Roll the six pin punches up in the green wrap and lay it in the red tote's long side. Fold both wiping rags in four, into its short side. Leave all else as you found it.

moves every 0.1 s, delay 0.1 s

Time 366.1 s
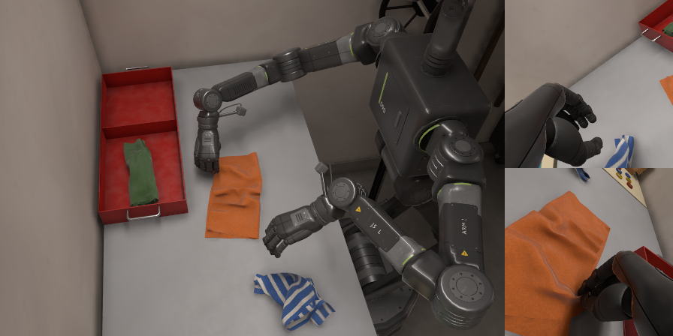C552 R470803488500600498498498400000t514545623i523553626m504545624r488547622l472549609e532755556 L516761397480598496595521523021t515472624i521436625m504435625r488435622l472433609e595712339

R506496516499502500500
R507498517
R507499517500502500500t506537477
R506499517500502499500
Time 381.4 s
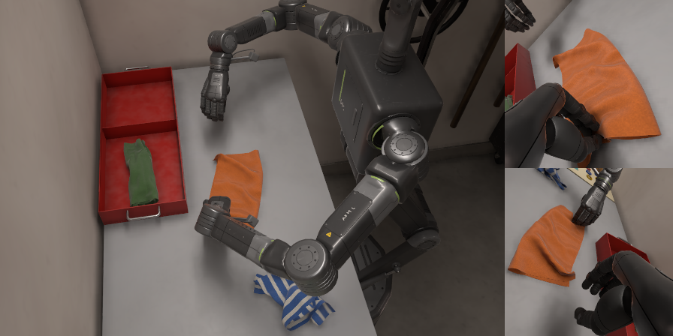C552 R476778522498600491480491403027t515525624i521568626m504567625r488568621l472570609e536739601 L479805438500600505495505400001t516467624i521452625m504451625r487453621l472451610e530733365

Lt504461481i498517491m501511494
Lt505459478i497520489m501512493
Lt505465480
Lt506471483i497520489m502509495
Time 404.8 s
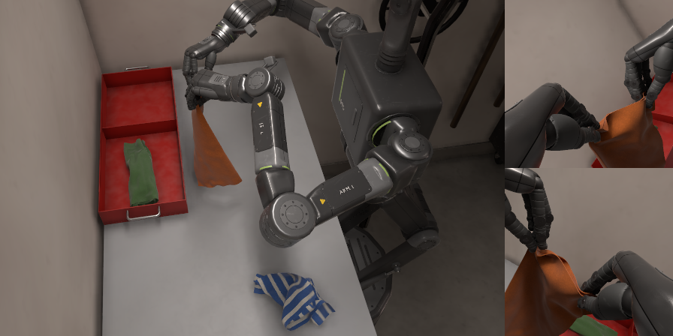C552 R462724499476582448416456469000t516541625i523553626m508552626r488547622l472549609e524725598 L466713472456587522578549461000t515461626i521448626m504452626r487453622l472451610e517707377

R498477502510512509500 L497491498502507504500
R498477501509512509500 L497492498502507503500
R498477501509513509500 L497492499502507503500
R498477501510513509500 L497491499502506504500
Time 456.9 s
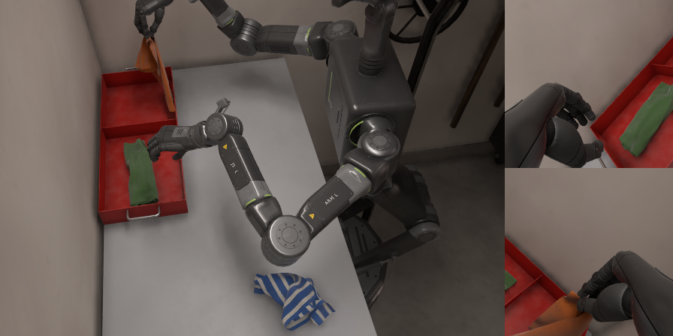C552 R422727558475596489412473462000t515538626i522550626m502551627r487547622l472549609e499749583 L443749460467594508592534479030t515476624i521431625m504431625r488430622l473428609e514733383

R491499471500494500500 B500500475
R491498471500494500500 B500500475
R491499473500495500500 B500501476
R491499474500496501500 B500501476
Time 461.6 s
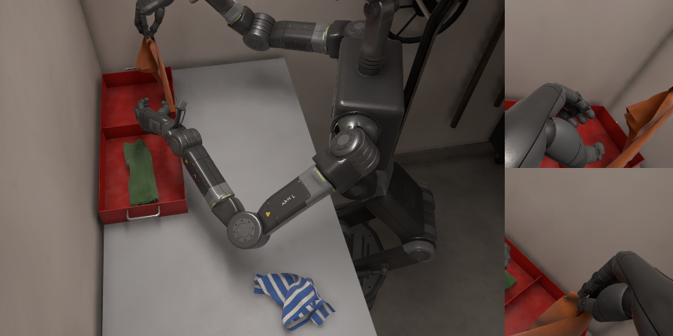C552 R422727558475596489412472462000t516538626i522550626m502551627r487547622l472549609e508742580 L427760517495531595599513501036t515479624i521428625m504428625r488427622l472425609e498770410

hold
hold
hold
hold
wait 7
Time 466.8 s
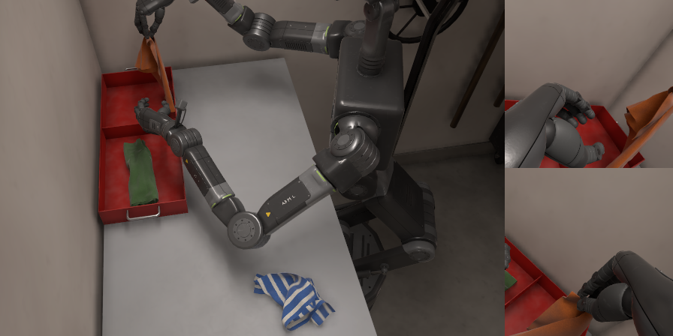C552 R422727558475596489412472462000t516538626i522550626m502551627r487547622l472549609e508742580 L427760517495531595599513501036t515479624i521428625m504428625r488427622l472425609e498770410

hold
hold
hold
hold
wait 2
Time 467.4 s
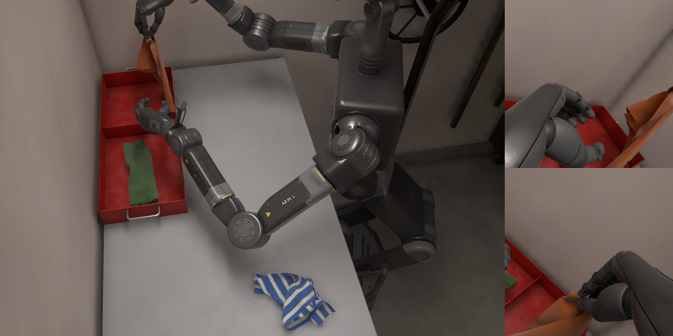C552 R422727558475596489412472462000t516538626i522550626m502551627r487547622l472549609e508742580 L427760517495531595599513501036t515479624i521428625m504428625r488427622l472425609e498770410

hold
hold
hold
hold
hold
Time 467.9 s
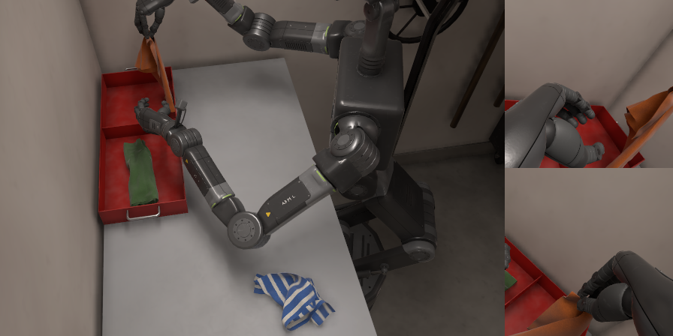C552 R422727558475596489412472462000t516538626i522550626m502551627r487547622l472549609e508742580 L427760517495531595599513501036t515479624i521428625m504428625r488427622l472425609e498770410

hold
hold
hold
hold
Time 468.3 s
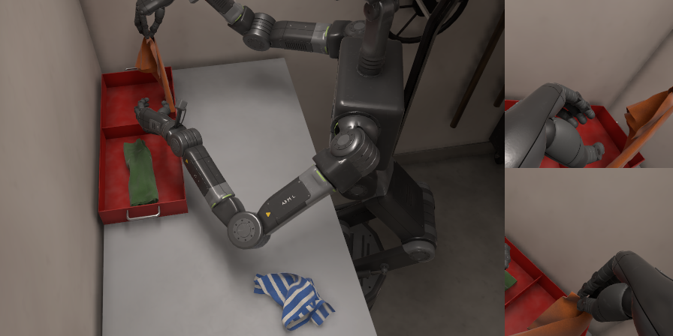C552 R422727558475596489412472462000t516538626i522550626m502551627r487547622l472549609e508742580 L427760517495531595599513501036t515479624i521428625m504428625r488427622l472425609e498770410

hold
hold
hold
hold
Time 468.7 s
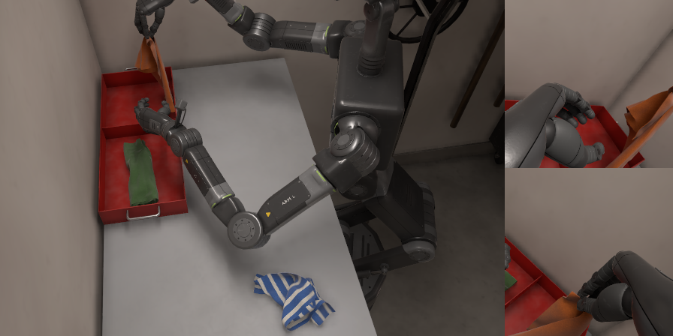C552 R422727558475596489412472462000t516538626i522550626m502551627r487547622l472549609e508742580 L427760517495531595599513501036t515479624i521428625m504428625r488427622l472425609e498770410

hold
hold
hold
hold
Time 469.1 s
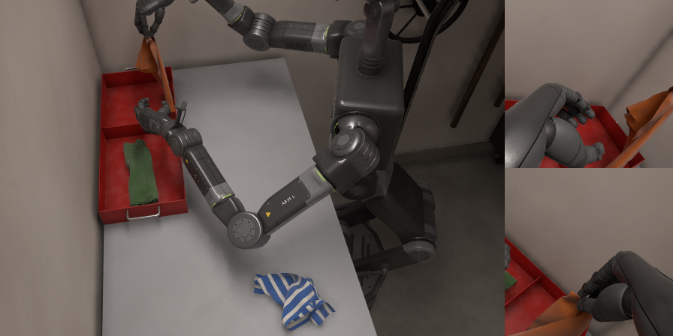C552 R422727558475596489412472462000t516538626i522550626m502551627r487547622l472549609e508742580 L427760517495531595599513501036t515479624i521428625m504428625r488427622l472425609e498770410

hold
hold
hold
hold
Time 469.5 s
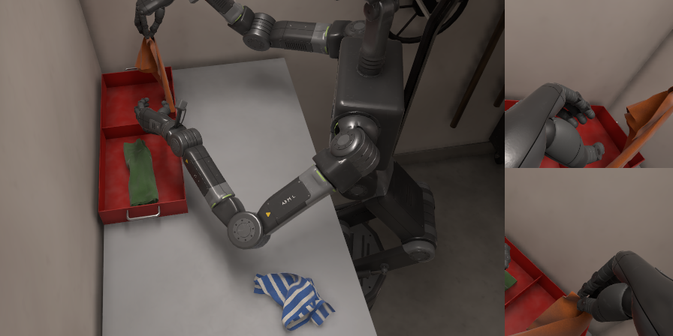C552 R422727558475596489412472462000t516538626i522550626m502551627r487547622l472549609e508742580 L427760517495531595599513501036t515479624i521428625m504428625r488427622l472425609e498770410

hold
hold
hold
hold
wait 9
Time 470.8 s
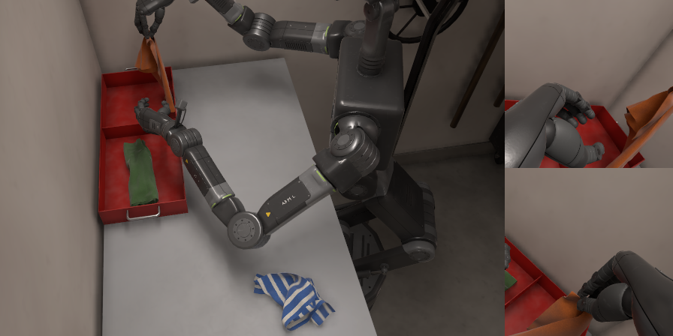C552 R422727558475596489412472462000t516538626i522550626m502551627r487547622l472549609e508742580 L427760517495531595599513501036t515479624i521428625m504428625r488427622l472425609e498770410

hold
hold
hold
hold
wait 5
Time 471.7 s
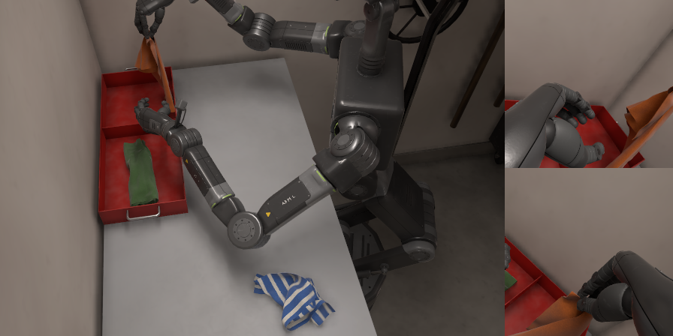C552 R422727558475596489412472462000t516538626i522550626m502551627r487547622l472549609e508742580 L427760517495531595599513501036t515479624i521428625m504428625r488427622l472425609e498770410

hold
hold
hold
hold
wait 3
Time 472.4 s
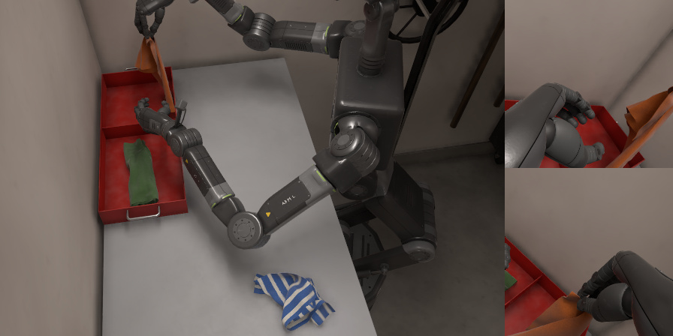C552 R422727558475596489412472462000t516538626i522550626m502551627r487547622l472549609e508742580 L427760517495531595599513501036t515479624i521428625m504428625r488427622l472425609e498770410

R505483499498500504500 L507490492501498500500
R508466498497500508500 L513482484502497501500
R510456498496500510500 L517478479502496501500e510501482
R511457497496500509500 L518479479501496500500
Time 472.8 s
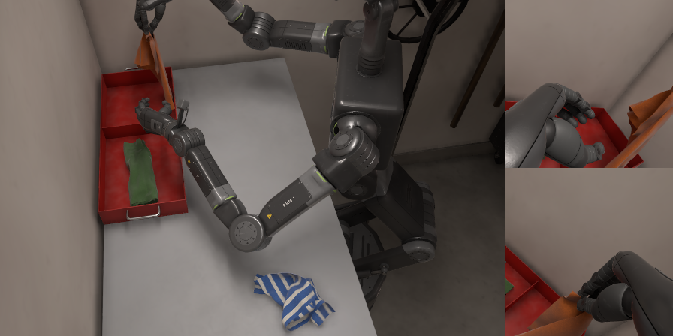C552 R423719557468594487414465463000t516538626i522550626m502551627r487547622l472549609e508740580 L429756513492530595599514504036t515479624i521428625m504428625r488427622l472425609e501771406

R511458497495500509500 L517478480501496500500
R512460494495500510500 L518479479502497500500
R517470486496500508500 L520480478502497501500
R522479477498500505500 L523480476501497501500
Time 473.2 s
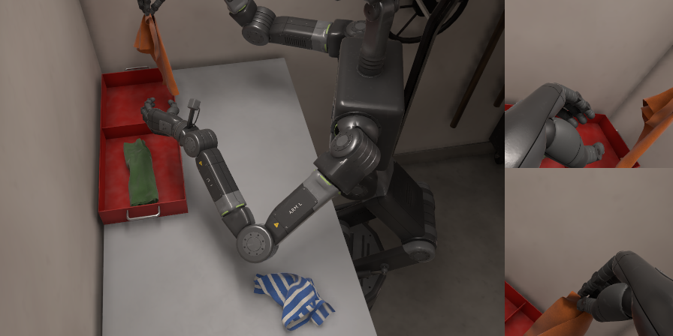C552 R427702555456588481419452465000t516538626i522550626m502551627r487547622l472549609e507737580 L436748504487528595599513510036t515479624i521428625m504428625r488427622l472425609e505770398

R526488470e501503501 L524481477501497500500
R527494466500500501500e501503502 L523482477501498500500
R527498467e500505498 L523483479501498500500
R527499467499500501500e500503498 L522484479501498500500
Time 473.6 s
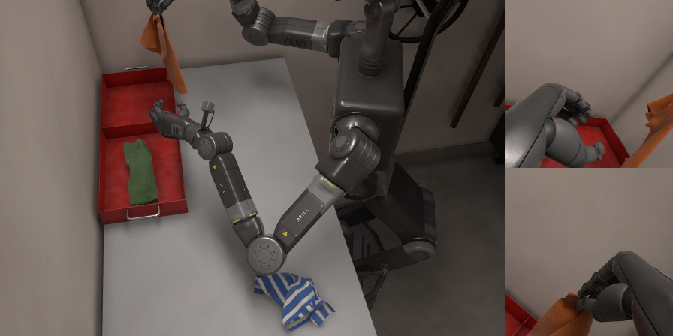C552 R437698542453586480421449466000t516538626i522550626m502551627r487547622l472549609e507738580 L445741494483526595598514514036t515479624i521428625m504428625r488427622l472425609e511768389

R526498467e500499500 L522485480501498500500
R527498467e499498498 L522485480501498501500
R527498467499500501500e497496494 L523484479501498501500
R526497469e499492500 L522485480501498500500
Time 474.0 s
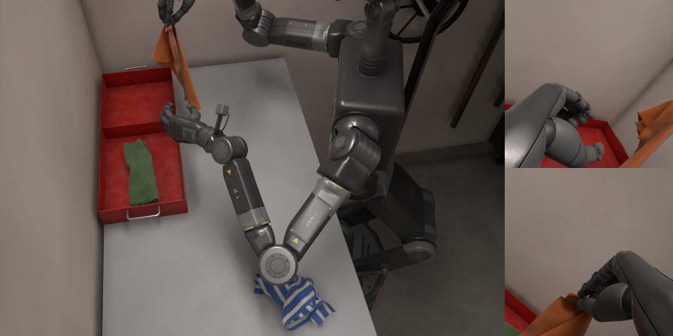C552 R447698529452585480422448467000t516538626i522550626m502551627r487547622l472549609e507738579 L453735485479525595597514518036t515479624i521428625m504428625r488427622l472425609e518764381

R517498480e500492503 L515490488
R508498494
hold
L500499502
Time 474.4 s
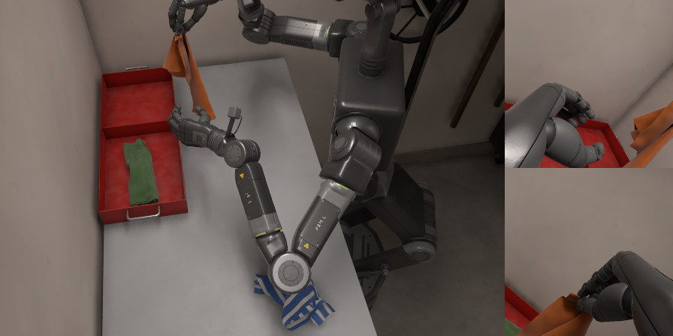C552 R452698521451585479422447467000t516538626i522550626m502551627r487547622l472549609e507736580 L458732480478524595597513519036t515479624i521428625m504428625r488427622l472425609e520761377

hold
hold
hold
hold
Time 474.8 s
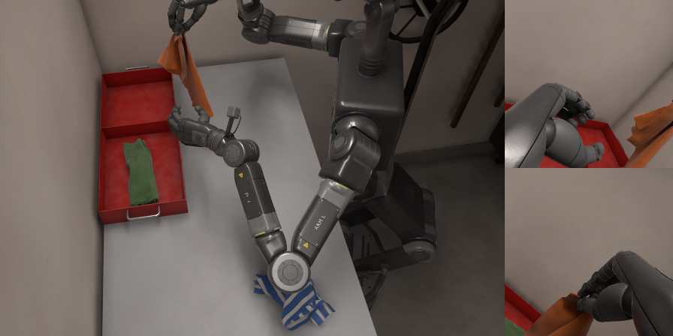C552 R452698522451585479422447467000t516538626i522550626m502551627r487547622l472549609e507736579 L457732480478524595597513519036t515479624i521428625m504428625r488427622l472425609e520761377

R501499501
hold
hold
hold
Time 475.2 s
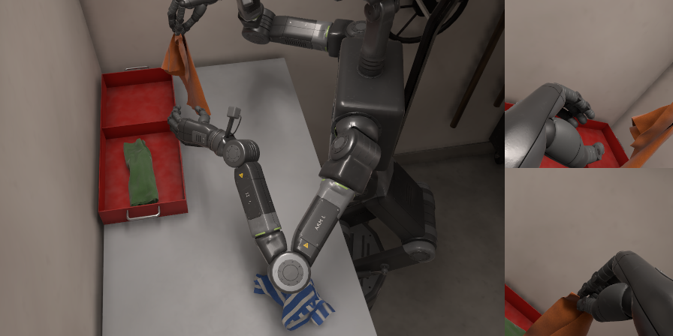C552 R452698521451585479422447467000t516538626i522550626m502551627r487547622l472549609e507736579 L457732480478524595597513519036t515479624i521428625m504428625r488427622l472425609e521761377

hold
hold
R502499502
hold
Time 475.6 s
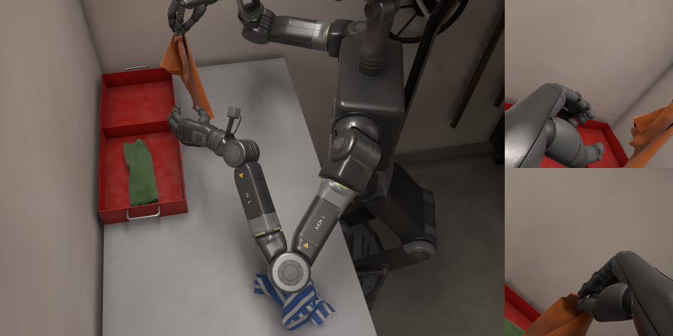C552 R452698521451585479422447467000t516538626i522550626m502551627r487547622l472549609e507736579 L457732480478524595597513519036t515479624i521428625m504428625r488427622l472425609e520761377

hold
hold
hold
hold
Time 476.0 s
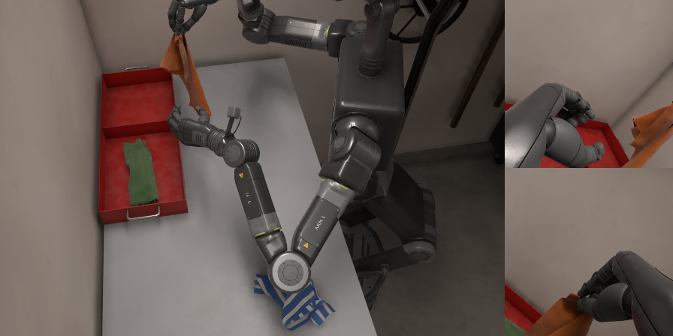C552 R452698522451585479422447467000t516538626i522550626m502551627r487547622l472549609e507736580 L457732480478524595597513519036t515479624i521428625m504428625r488427622l472425609e520761377

hold
hold
hold
hold
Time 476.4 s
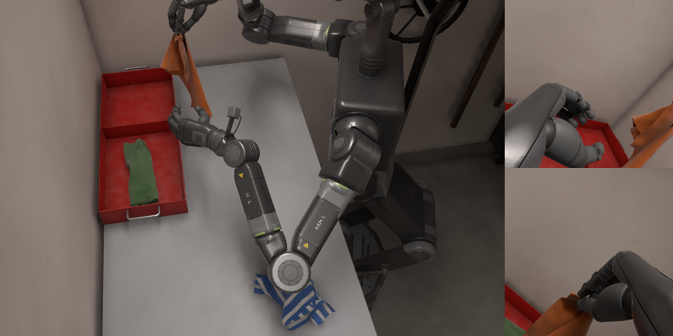C552 R452698522451585479422447467000t516538626i522550626m502551627r487547622l472549609e507736580 L457732480478524595597513519036t515479624i521428625m504428625r488427622l472425609e520761377

hold
hold
hold
hold
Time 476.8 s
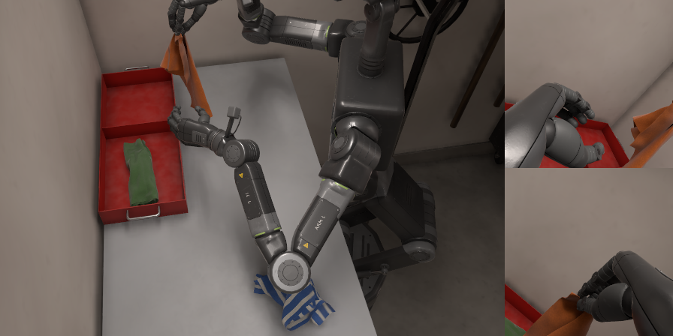C552 R452698522451585479422447467000t516538626i522550626m502551627r487547622l472549609e507736580 L457732480478524595597513519036t515479624i521428625m504428625r488427622l472425609e520761377

hold
hold
hold
hold
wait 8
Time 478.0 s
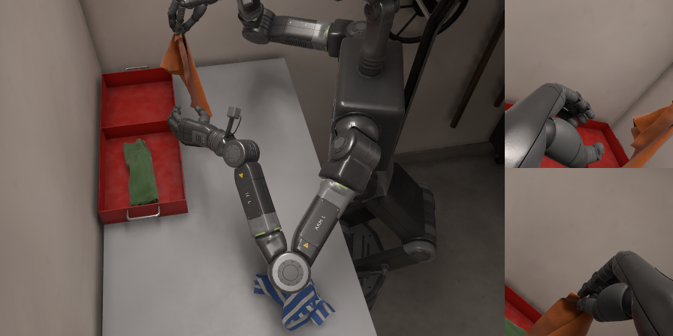C552 R452698522451585479422447467000t516538626i522550626m502551627r487547622l472549609e507736580 L457732480478524595597513519036t515479624i521428625m504428625r488427622l472425609e520761377

hold
hold
hold
hold
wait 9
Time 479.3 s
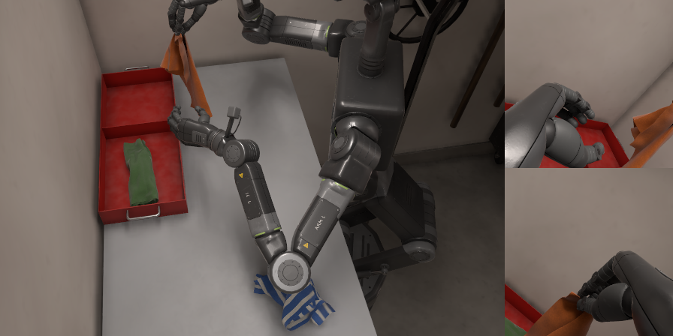C552 R452698522451585479422447467000t516538626i522550626m502551627r487547622l472549609e507736580 L457732480478524595597513519036t515479624i521428625m504428625r488427622l472425609e520761377

hold
hold
hold
hold
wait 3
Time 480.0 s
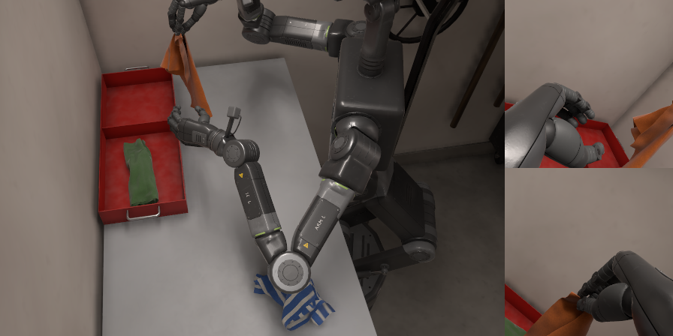C552 R452698522451585479422447467000t516538626i522550626m502551627r487547622l472549609e507736580 L457732480478524595597513519036t515479624i521428625m504428625r488427622l472425609e520761377

hold
hold
hold
hold
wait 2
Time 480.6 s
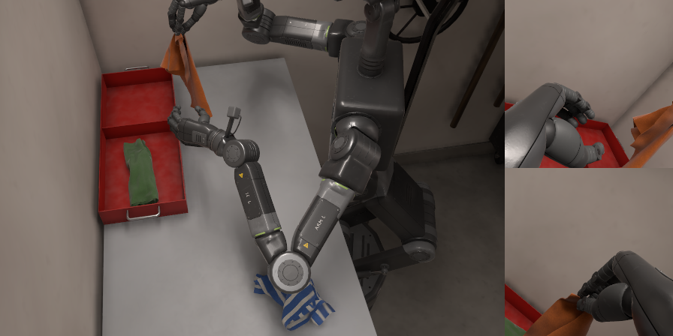C552 R452698522451585479422447467000t516538626i522550626m502551627r487547622l472549609e507736580 L457732480478524595597513519036t515479624i521428625m504428625r488427622l472425609e520761377

hold
hold
hold
hold
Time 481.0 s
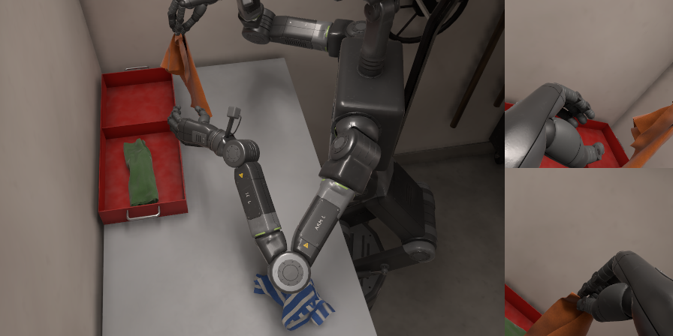C552 R452698522451585479422447467000t516538626i522550626m502551627r487547622l472549609e507736580 L457732480478524595597513519036t515479624i521428625m504428625r488427622l472425609e520761377

hold
hold
hold
R503502499494499497500 L502501496500499500500
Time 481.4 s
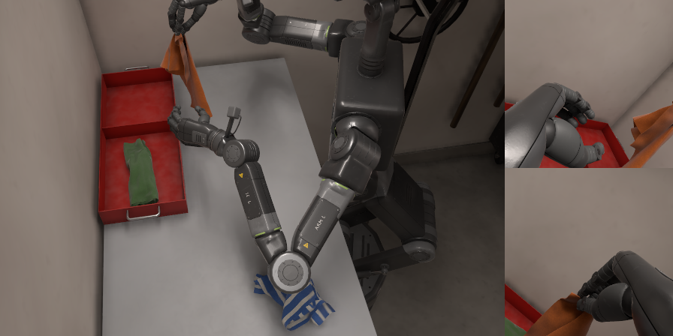C552 R452698522451585479422447467000t516538626i522550626m502551627r487547622l472549609e507736580 L457732480478524595597513519036t515479624i521428625m504428625r488427622l472425609e520761377

R503506496488499495500 L503504490
R503509493484499493500 L504507487499498500500
R503508492484500494500e503516500 L504507488
R503508493484500494500e505513505 L504507488499498500500
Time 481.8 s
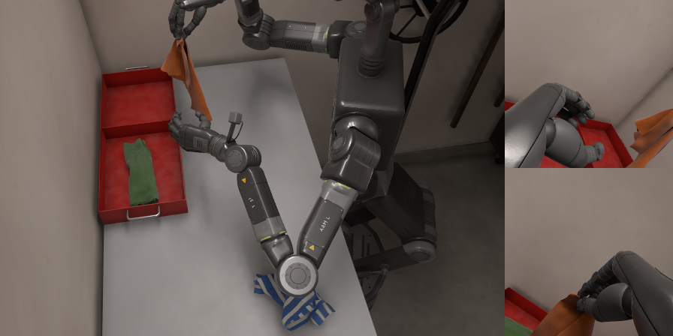C552 R453701518458583463418448476000t516538626i522550626m502551627r487547622l472549609e507742578 L458734476476525594597513521036t515479624i521428625m504428625r488427622l472425609e526759373

R503509495485500493500e505515504 L503506488
R503510494484499493500 L504507489499498500500
R503509493484499493500 L504506489
R503509493484499493500e505520499 L504506488
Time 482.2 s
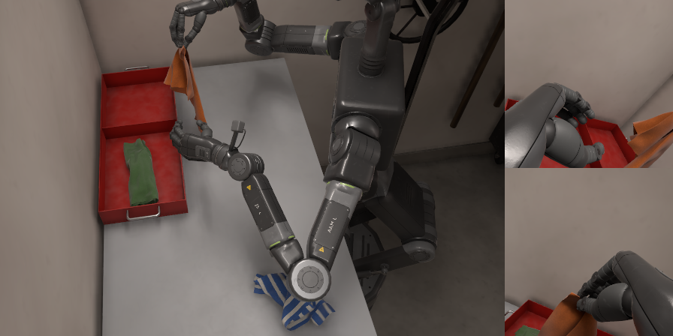C552 R453705515466576445414451487000t516538626i522550626m503551627r487547622l472549609e509750578 L459738471474526593596513523036t515479624i521428625m504428625r488427622l472425609e532756368

R503509493484499494500e507516505 L503506488500499500500
R503510494484500494500e507518503 L503507489499498500500e515488491
R503510494484500493500e507521497 L504507489499498500500
R503510493484499493500e507520498 L503506488499498500500
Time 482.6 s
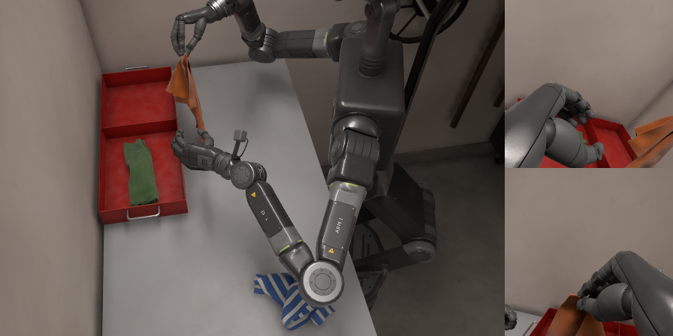C552 R454708511472564429410457497000t516538626i522550626m503551627r487547622l472549609e512757578 L460741465472526592596514525036t515479624i521428625m504428625r488427622l472425609e539751364

R502510492484499493500e509518502 L503506488
R502510493485499494500e509520499 L503507488499498500500
R503509494486500494500e508521494 L503506489
R502506496490500496500 L503504494
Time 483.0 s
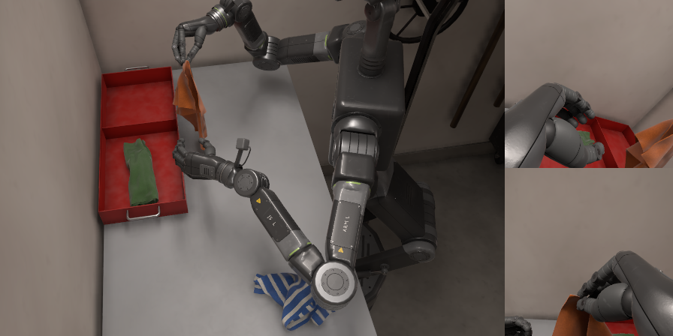C552 R455712507478550416406465504000t516538626i522550626m503551627r487547622l472549609e515765578 L460744460470527591595514527036t515479624i521428625m504428625r488427622l472425609e545748362

hold
hold
hold
hold
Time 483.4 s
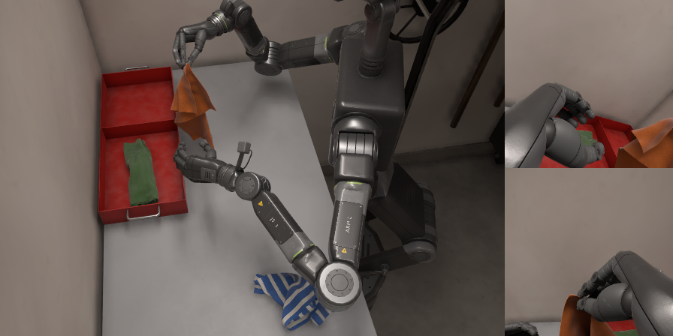C552 R455713506479547414406467505000t516538626i522550626m503551627r487547622l472549609e516767577 L461744459470527591595514527036t515479624i521428625m504428625r488427622l472425609e545748361

hold
hold
hold
L500499501
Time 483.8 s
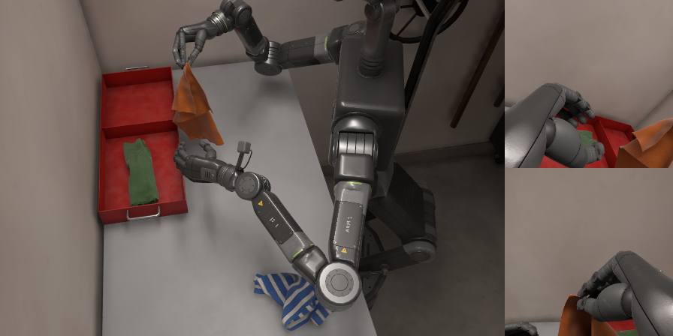C552 R455713506479547414406467505000t516538626i522550626m503551627r487547622l472549609e516767577 L461744459470527591595514527036t515479624i521428625m504428625r488427622l472425609e545748361

R500500501 L499499502
hold
hold
hold
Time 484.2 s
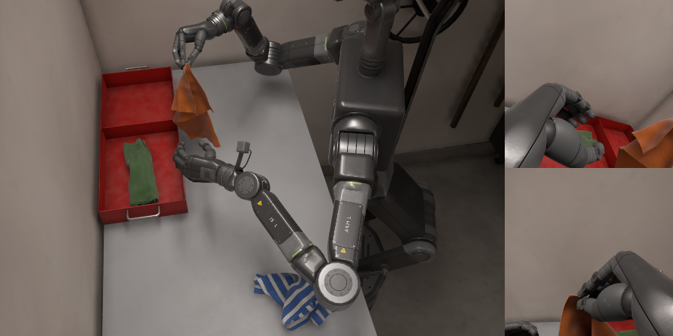C552 R455713506479547414406467505000t516538626i522550626m503551627r487547622l472549609e516767577 L460744460470527591595514527036t515479624i521428625m504428625r488427622l472425609e545748361

hold
hold
hold
hold
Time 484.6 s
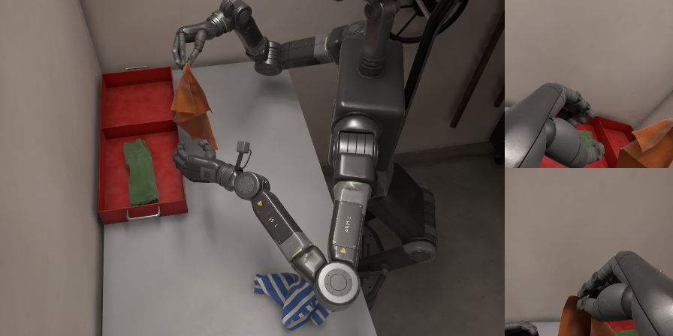C552 R455713506479547414406467505000t516538626i522550626m503551627r487547622l472549609e516767577 L460744460470527591595514527036t515479624i521428625m504428625r488427622l472425609e545748361

hold
hold
hold
hold
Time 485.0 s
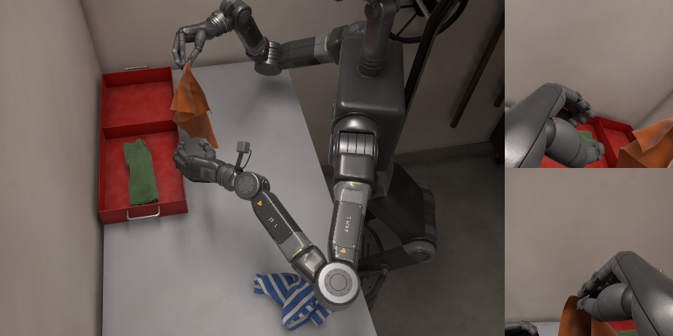C552 R455713506479547414406467505000t516538626i522550626m503551627r487547622l472549609e516767577 L460744460470527591595514527036t515479624i521428625m504428625r488427622l472425609e545748361

hold
hold
hold
hold
hold
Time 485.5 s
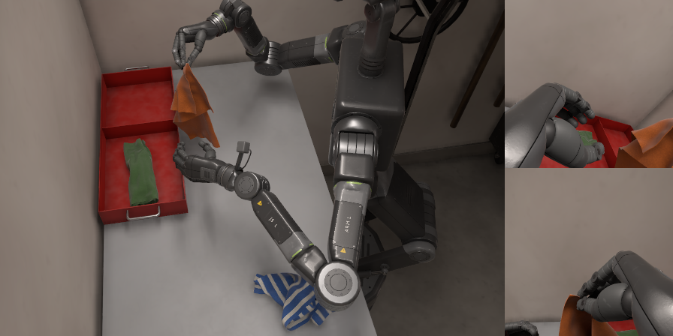C552 R455713506479547414406467505000t516538626i522550626m503551627r487547622l472549609e516767577 L460744460470527591595514527036t515479624i521428625m504428625r488427622l472425609e545748361

hold
hold
hold
hold
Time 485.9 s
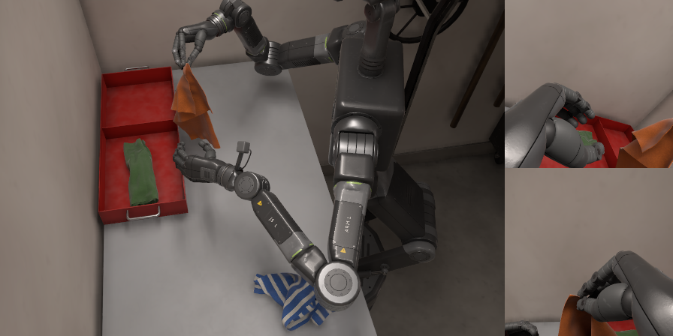C552 R455713506479547414406467505000t516538626i522550626m503551627r487547622l472549609e516767577 L460744460470527591595514527036t515479624i521428625m504428625r488427622l472425609e545748361

hold
R501491507503503504500 L503511508499498500500t500499500r500503500l500503500
R500482514507505507500 L506523515498496500500t501489498i500505499m500503499
R500477518509507509500 L508530520497495500500t500497500i500501500m500502500r500502500e496545518
R500478517509507509500 L508529521497496500500t501492499i500503500m500502500
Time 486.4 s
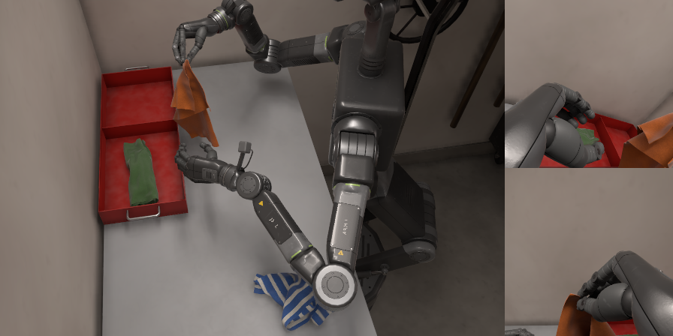C552 R455709510472551418408461507000t516538626i522550626m503551627r487547622l472549609e515762580 L461750463467529590594514530029t515474624i521430625m504429625r488430622l472428609e544760366

R500479516509507510500 L507529520497496500500t502481495i500510498m500505499
R500479516509506510500 L507530520497496500500t500499500i500501500m500501500
R500479517509506510500 L507530519497495500500t499508502
R500480515508506508500 L507527519497496500500
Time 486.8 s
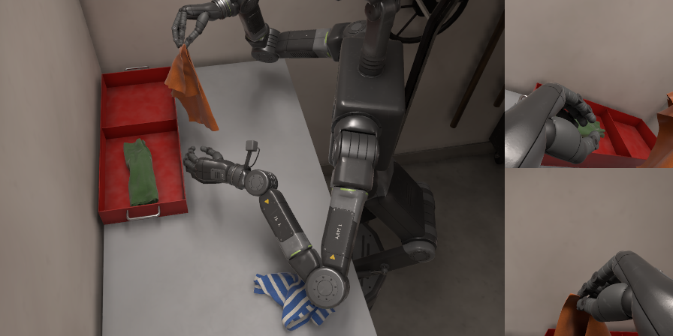C552 R454701516458556429415448509000t516538626i522550626m503551627r487547622l472549609e514755584 L464763471462532587592516535016t516464622i521435624m504432625r488430622l472428609e545777376

R500487510505505505500 L505517512498497500500
L503506505
R501499501500500501500
hold
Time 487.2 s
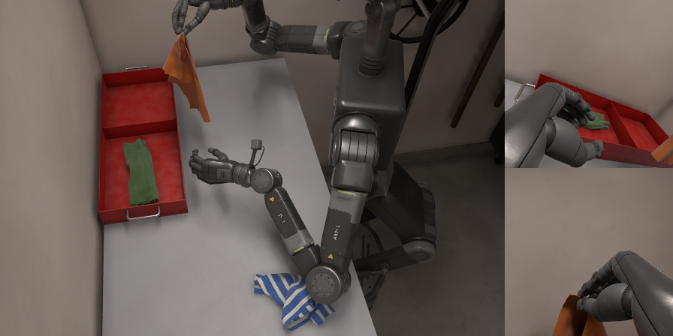C552 R453697520451558435419442510000t516538626i522550626m503551627r487547622l472549609e513752585 L466769474458534584591517538029t515475625i521431625m504431625r488430622l472428609e547783380

hold
L500499501
hold
hold
